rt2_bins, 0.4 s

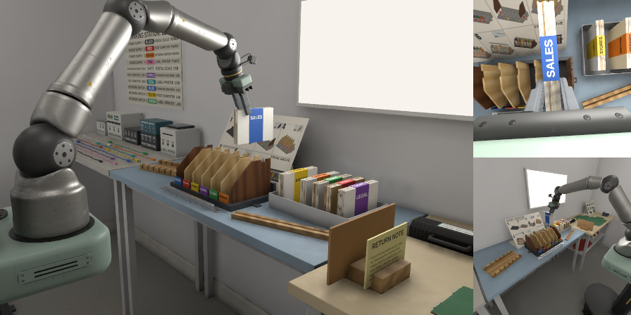R 699 183 1107, 37 2 -93, 4 -100 0, 23. Base. Camera -140 -875 1238, 59 78 -21, 80 -61 0

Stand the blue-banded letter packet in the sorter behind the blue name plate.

0 106 202 128 128 128 128 255 128 128 128
